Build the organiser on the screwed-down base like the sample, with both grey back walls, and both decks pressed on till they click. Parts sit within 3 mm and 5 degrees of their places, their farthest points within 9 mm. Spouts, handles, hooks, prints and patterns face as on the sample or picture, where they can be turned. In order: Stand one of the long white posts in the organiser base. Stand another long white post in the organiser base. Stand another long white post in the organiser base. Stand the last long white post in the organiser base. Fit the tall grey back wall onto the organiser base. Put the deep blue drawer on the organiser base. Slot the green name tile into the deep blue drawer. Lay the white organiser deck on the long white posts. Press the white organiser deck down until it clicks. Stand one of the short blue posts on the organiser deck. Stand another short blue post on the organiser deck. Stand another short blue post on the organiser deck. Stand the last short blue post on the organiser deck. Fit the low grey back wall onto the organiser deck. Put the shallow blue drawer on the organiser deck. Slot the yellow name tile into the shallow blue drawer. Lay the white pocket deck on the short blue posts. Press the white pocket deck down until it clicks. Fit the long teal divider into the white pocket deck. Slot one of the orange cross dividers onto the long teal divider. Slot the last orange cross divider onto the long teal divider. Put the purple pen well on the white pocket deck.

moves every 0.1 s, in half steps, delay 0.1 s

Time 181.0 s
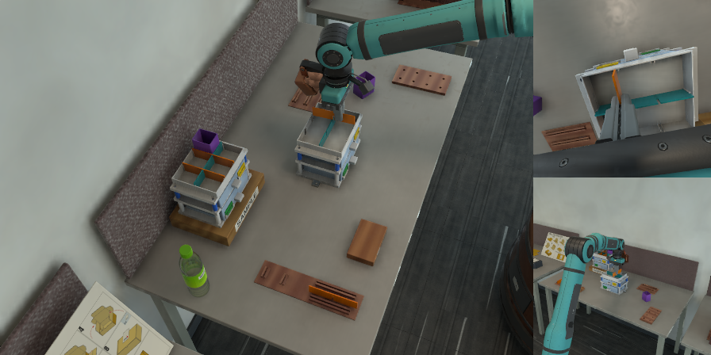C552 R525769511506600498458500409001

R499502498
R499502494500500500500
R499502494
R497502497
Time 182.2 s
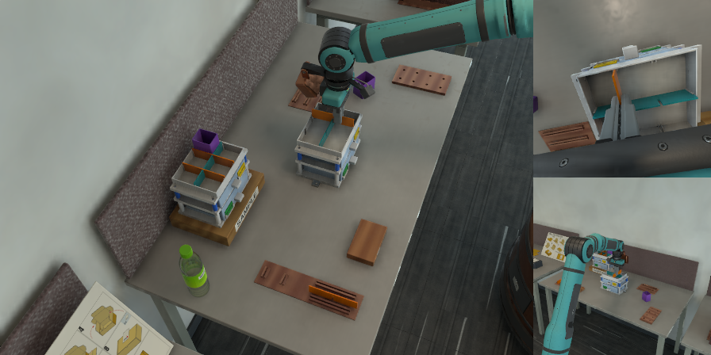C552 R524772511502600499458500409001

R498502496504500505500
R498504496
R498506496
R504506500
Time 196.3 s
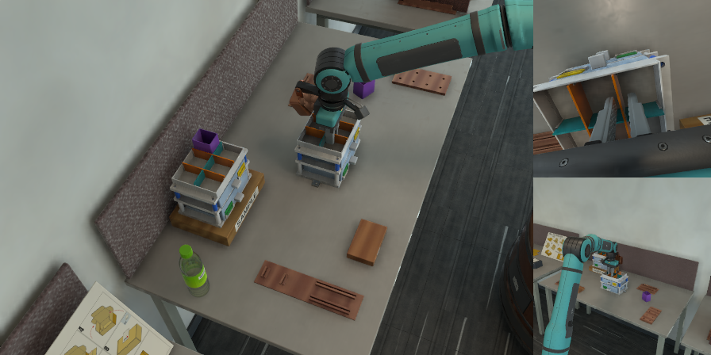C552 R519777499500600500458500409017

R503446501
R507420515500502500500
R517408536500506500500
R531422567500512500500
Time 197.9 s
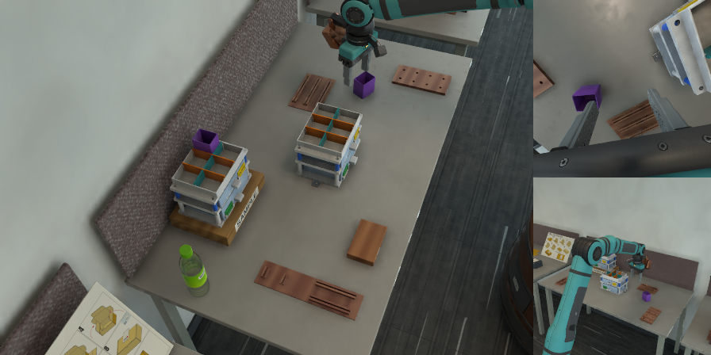C552 R541772554500600500430500429068

R547570603503518500500
R538558585501516499500
R526536552
R512512523
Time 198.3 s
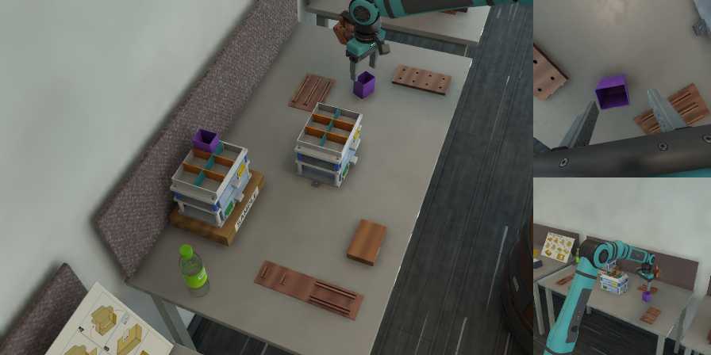C552 R548784570500600500423500436068

hold
R502498501502500501500
hold
hold
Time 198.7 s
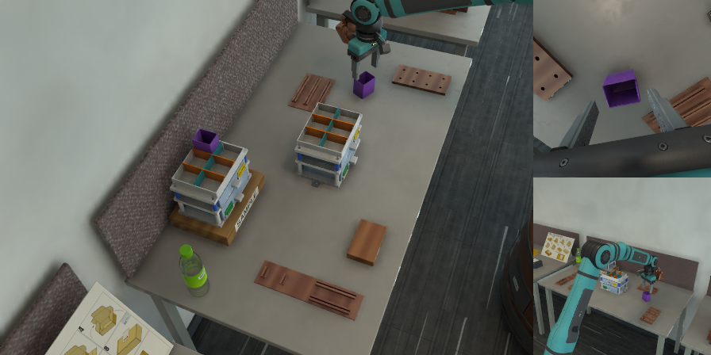C552 R549785571500600500422500437068

R503516500
R503534500
R503548500
R503548500
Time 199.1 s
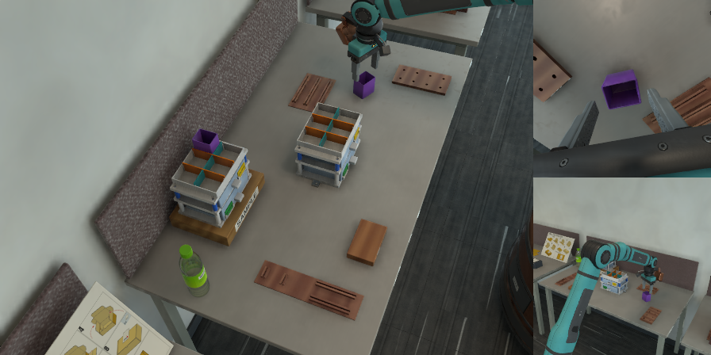C552 R549788571500600501423500437068

R503534500
R502520501499500502500
hold
hold
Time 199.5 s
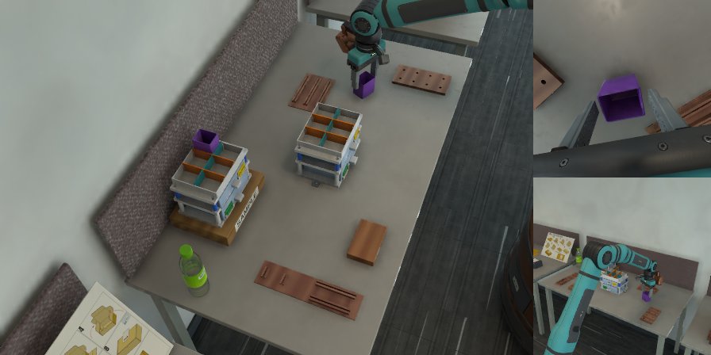C552 R549794571500600500423500437068

hold
R503496500500500500478
hold
hold
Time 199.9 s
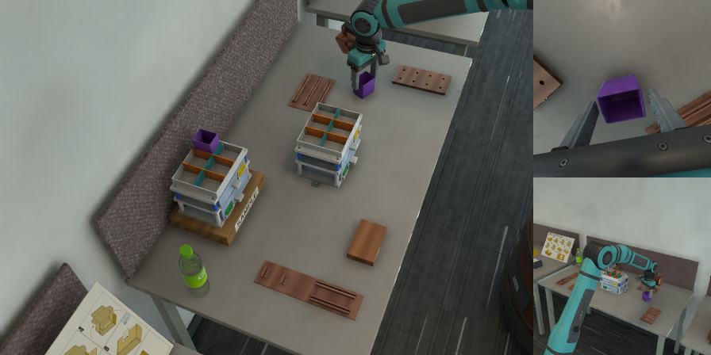C552 R549794572500600500423500437052

hold
R501492498
R501470498500500500494
R501442498500502500500
R496416489500506500500
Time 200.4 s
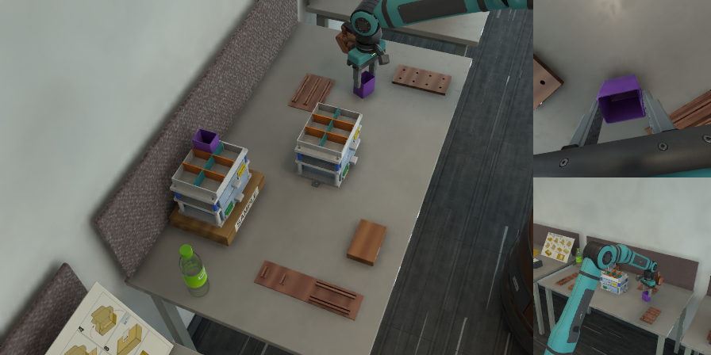C552 R549792571500600500423500437051

R488402477500514500500
R474408459500526500500
R464420445500536500500
R459430434500542500500
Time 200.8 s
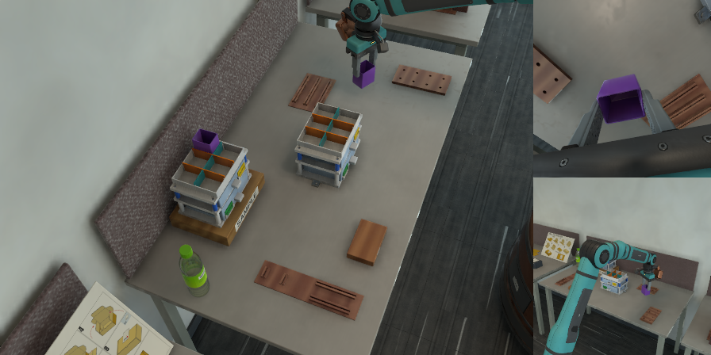C552 R546778567500600500417500444051

R457434430500544500500
R455438428500546500500
R454442428500546500500
R455446427500546500500
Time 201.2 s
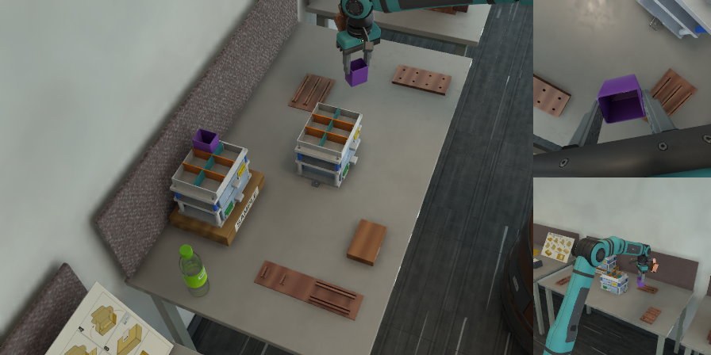C552 R539767556500600500405500467051

R453448427500546500500
R456450428500546502500
R453454427500546502500
R455464427500546500500
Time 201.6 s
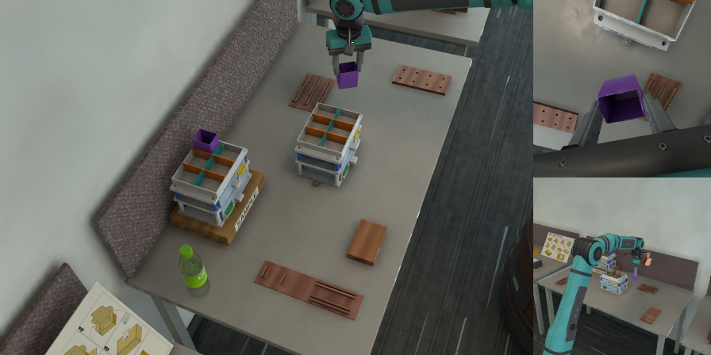C552 R531759544500600501400500493051

R454476426500546500500
R456488427498546500500
R455496428498546500500
R455500428498546500500
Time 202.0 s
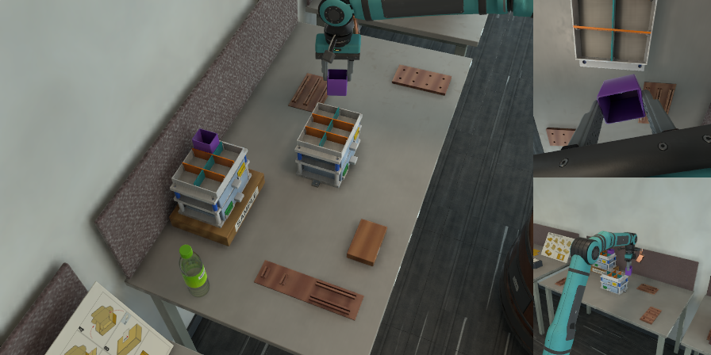C552 R523756532500600501402500520051

R457504432500542500500
R470502451500530500500
hold
hold
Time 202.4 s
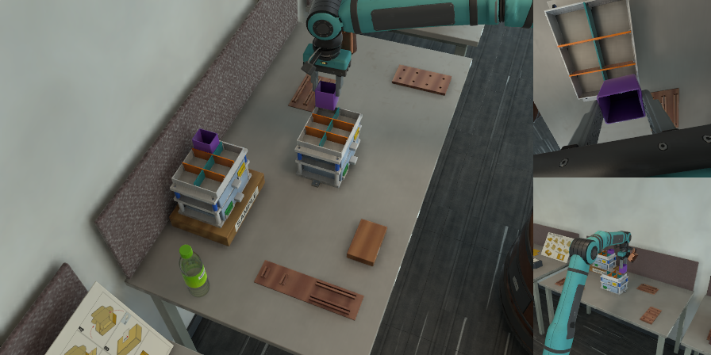C552 R516757522501600500409501541051

hold
hold
R502516499501500502500
R502532499
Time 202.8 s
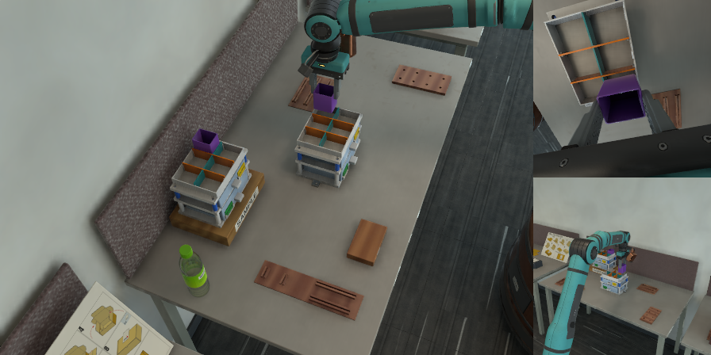C552 R516757521500600500409500542051

R501536502
R502526504
R502522504
R503524501
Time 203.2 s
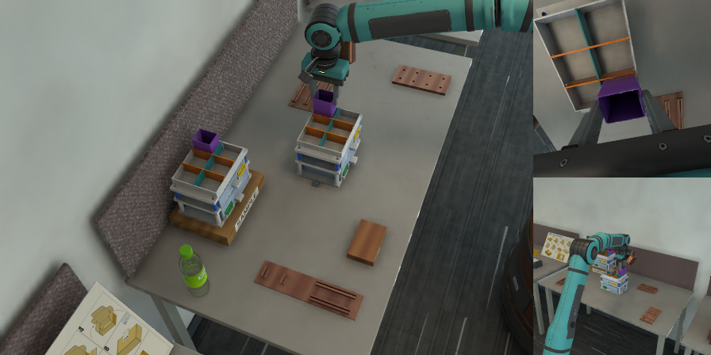C552 R516763521500600500409500542051

R504526498
R503522497
R505516496
R503512497
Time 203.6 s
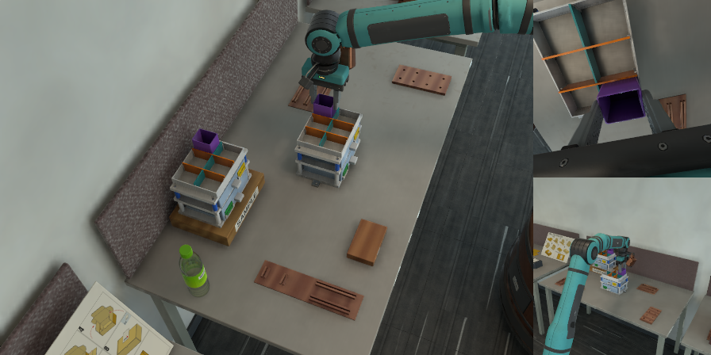C552 R516768521500600500409500542051

hold
R502502499
hold
hold
R502500499498500501517
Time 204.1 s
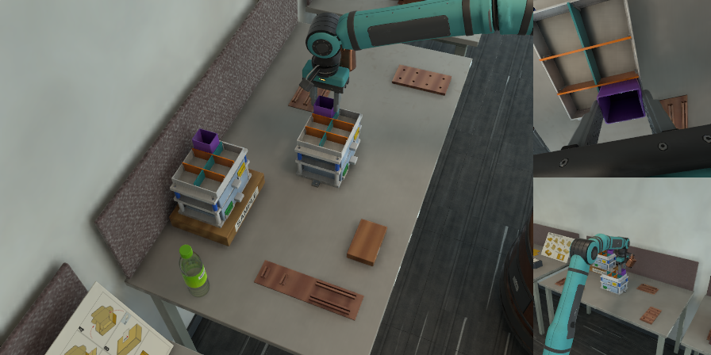C552 R516768521500600501409500542051

hold
hold
hold
R505472497
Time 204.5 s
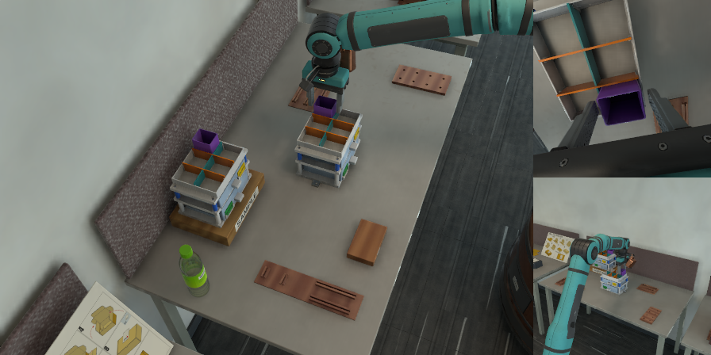C552 R516769521500600500409500542068

R509430496
R518402487501492502500
R531406477501478502500
R544428467500462500500
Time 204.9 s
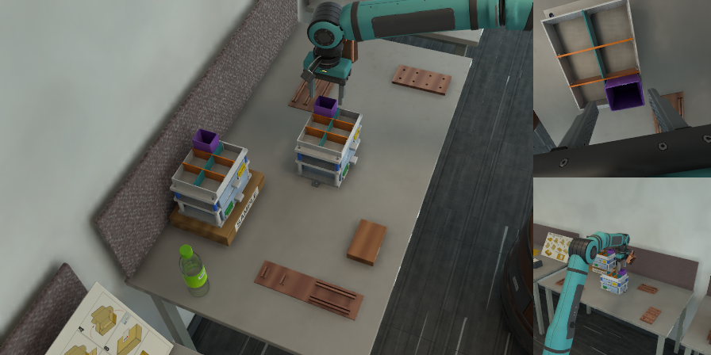C552 R518757519499600500408499538068

R554448458500454500500
R558458454500452500540
R562460452500452500540
R564460451500450500535
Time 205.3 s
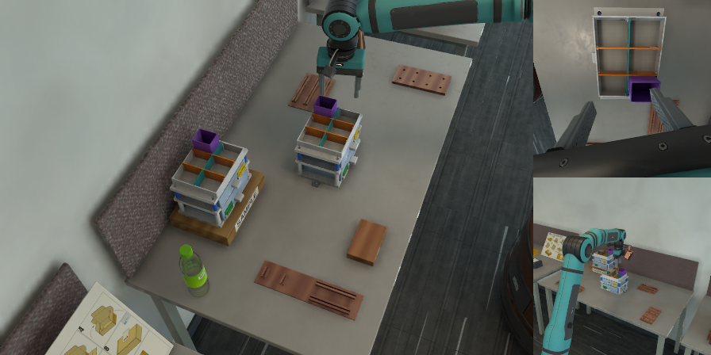C552 R527749512499600500401499513096

R564462452500450498500
R565464450500450500500
R565470451500450500500
R563472452500452500500
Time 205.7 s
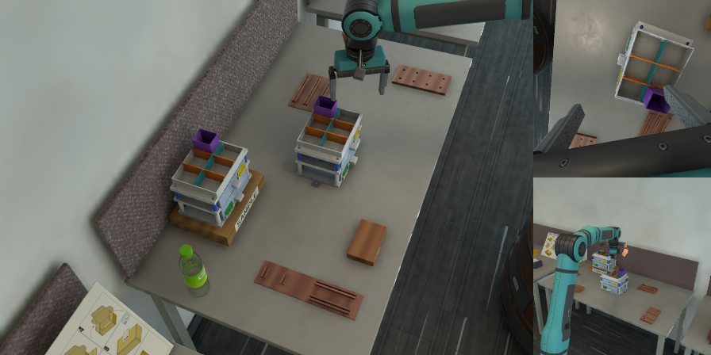C552 R537744504499600500401499484110

R563474452500452500500
R563476451500452500500
R564476451500450500500
R564476452500450500500
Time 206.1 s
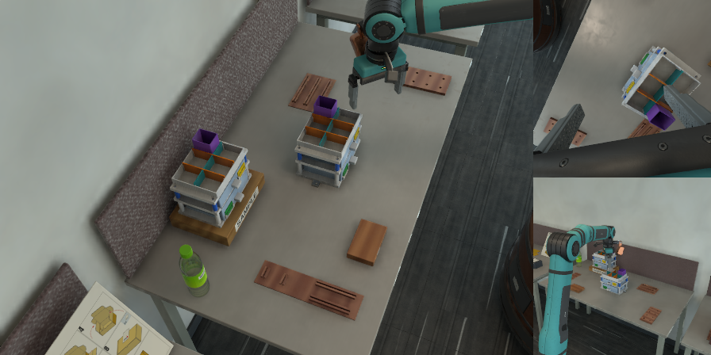C552 R547740496499600500410499457110

R563476451501450498500
R553480459498460499500
R535486473498474499500
hold
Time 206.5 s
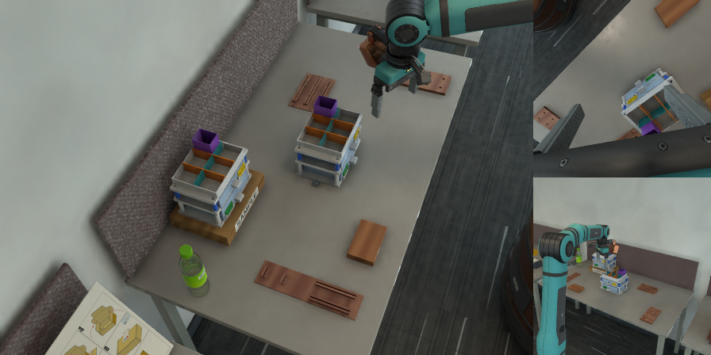C552 R556737489500600500423500437110

hold
R503498500500500500500
hold
hold
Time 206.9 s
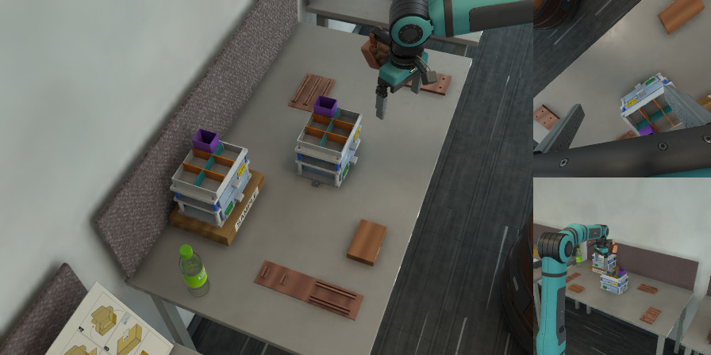C552 R556737489500600500424500435110

hold
hold
hold
hold
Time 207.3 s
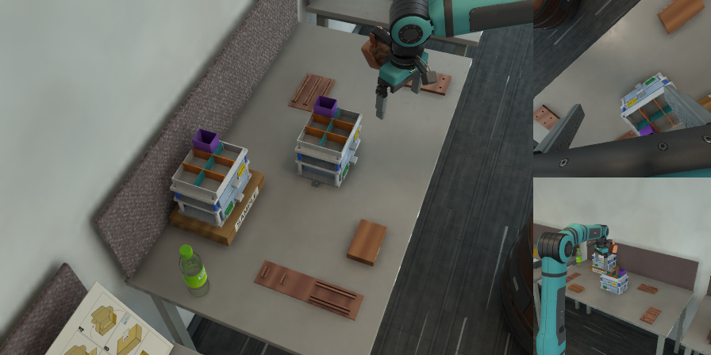C552 R556737489500600500424500435110

hold
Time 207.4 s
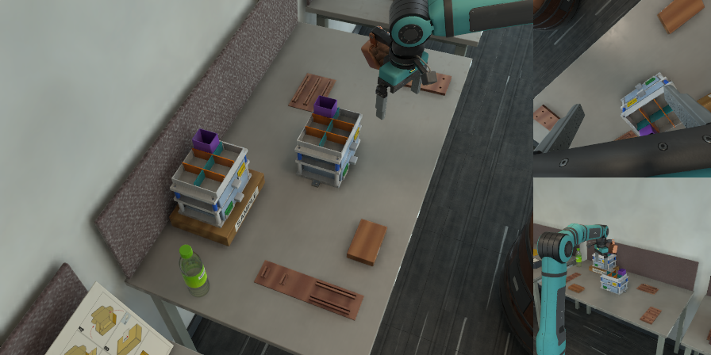C552 R556737489500600500424500435110

hold
hold
R503496500
done
